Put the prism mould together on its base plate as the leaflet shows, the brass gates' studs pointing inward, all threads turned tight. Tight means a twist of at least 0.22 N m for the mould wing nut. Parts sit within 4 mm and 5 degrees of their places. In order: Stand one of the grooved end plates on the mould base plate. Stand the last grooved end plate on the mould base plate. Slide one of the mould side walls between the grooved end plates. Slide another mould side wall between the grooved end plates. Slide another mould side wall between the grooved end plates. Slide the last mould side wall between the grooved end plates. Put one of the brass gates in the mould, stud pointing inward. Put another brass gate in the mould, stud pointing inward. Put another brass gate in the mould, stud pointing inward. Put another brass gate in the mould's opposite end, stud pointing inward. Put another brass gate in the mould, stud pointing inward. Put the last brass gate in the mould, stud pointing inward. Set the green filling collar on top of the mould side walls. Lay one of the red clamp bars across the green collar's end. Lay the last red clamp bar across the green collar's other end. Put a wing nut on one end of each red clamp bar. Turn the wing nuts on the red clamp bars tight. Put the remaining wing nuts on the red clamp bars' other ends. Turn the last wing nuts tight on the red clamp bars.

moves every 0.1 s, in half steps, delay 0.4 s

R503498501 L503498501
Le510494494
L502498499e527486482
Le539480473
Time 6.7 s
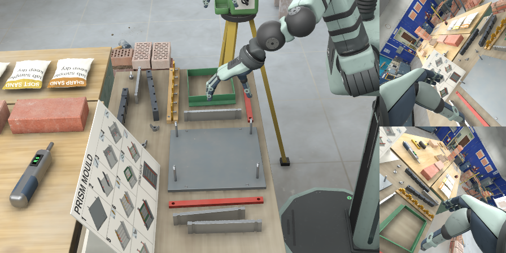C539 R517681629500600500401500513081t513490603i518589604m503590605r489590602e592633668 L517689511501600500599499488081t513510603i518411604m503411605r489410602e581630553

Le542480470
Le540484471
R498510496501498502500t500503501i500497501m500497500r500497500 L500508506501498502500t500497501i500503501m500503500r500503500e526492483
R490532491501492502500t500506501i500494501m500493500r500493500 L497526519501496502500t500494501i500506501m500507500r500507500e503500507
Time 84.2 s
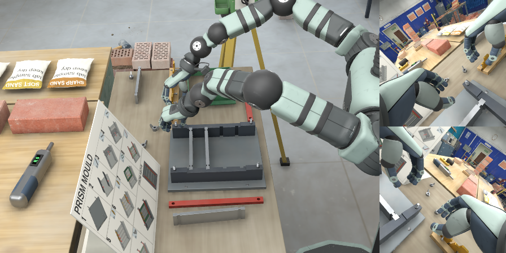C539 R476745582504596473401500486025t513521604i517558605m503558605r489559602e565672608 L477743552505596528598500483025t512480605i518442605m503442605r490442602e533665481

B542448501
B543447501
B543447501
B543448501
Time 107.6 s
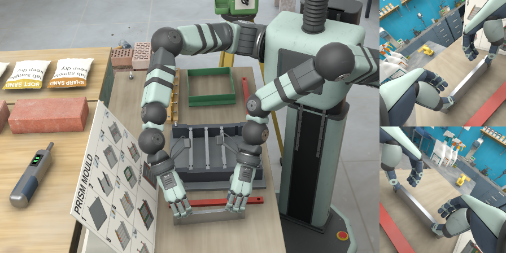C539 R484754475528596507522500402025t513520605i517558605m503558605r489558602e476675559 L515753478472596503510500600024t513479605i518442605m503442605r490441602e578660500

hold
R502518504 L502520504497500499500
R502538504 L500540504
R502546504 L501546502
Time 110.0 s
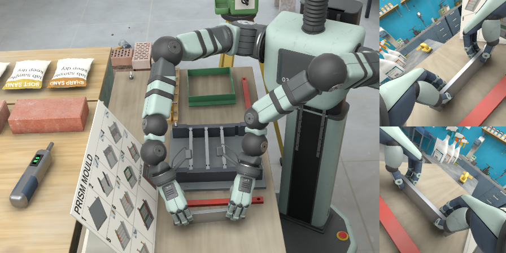C539 R484763475528596507522500402005t513531604i518550605m504548606r489546602e476681556 L515763477473596502510501600006t513470605i517451605m503453605r489456603e574667500

hold
R503482501 L501482502
R503462503500502500500 L503462501
R508432503498504501500 L506434500
R516412507499506503500e501452523 L513414499498506501500
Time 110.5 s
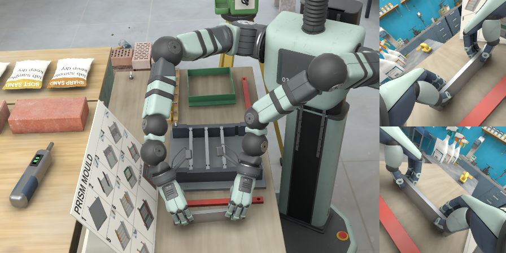C539 R484763475528596507522500402004t514532604i518549605m503547606r489545602e476681557 L515763477473596502510501600004t513469605i519451605m503453605r489456603e574667500

R530404516501516502500e500442537 L529406497498516501500
R547412524500528500500e503436544 L545414493498526501500
R558438530498534501500 L554438489498534501500
R565464532498536501500 L557462487498538501500e597476458
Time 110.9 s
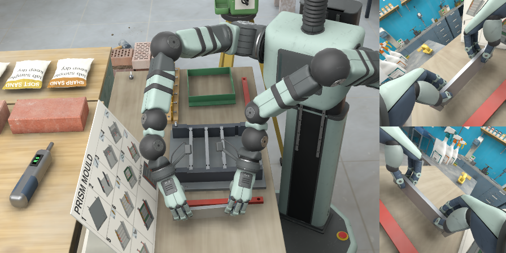C539 R484757475528596506521500402004t513532604i518549605m503547606r489545602e476676559 L515756477473596502510501600004t514469605i520451605m504453605r489456603e577662500

R567484531500538500500 L557482487498538501500e596494454
R567494531500538500500 L556492488498536501500e594504460
R569498530500538500500 L555498491498536501500
R569496532498538501500 L555496491498536501500
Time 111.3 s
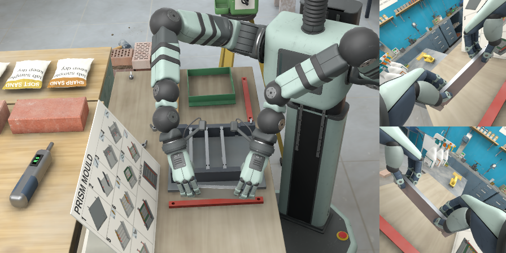C539 R492740480528596501503500400004t514532604i518549605m503547606r489545602e476663568 L523740476473596505527502596004t514469605i520452605m504453605r489455603e593649498

R572496533498538501500 L555494491498536501500
R571498531500538500500 L553496491498536501500t501473487m500506497r502507497
R571500531500538500500 L551498492498536501500
R573500531500538500500 L549498493498536501500
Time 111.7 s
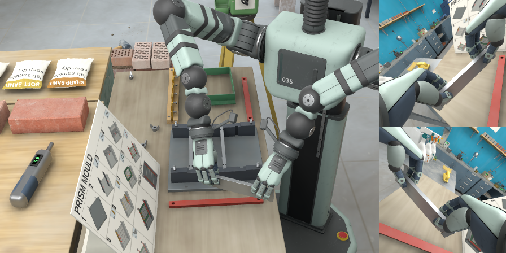C539 R506738485527596493476499403004t514532604i518549605m503547606r489545602e479656571 L534738474475596512553503585004t514469605i520452605m504453605r489455603e613649489

R572498529501536502500t500525488i498485494r501496498 L547498494497536499500
R568498528501534502500 L543498495498534501500
R554500526500530500500 L535498496498528501500
R537500522500524500500 L524498496498520501500i497515493
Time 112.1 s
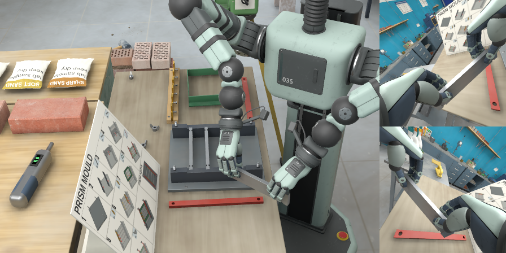C539 R521738491523596484450498413004t515532604i518550605m503547605r489544602e492648563 L545738473478596518574504567004t514469605i520452605m503453605r490455603e632653485

R517500515500514500500 L512496497499510498500
Rt498524488i501486494m501491496 L503496497499502498500
hold
L501498497
